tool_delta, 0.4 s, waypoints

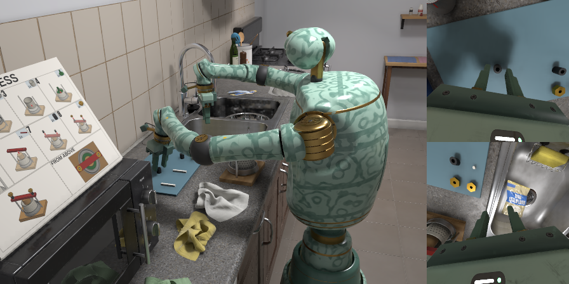R -51 589 1640, 1 100 0, -20 0 98, 41. L -229 685 1401, -20 96 17, 68 1 73, 33. Base. Camera 726, -1 39 92, 100 4 0

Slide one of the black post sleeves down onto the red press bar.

R500500500500500500500 L497501508500500500500 B500500500
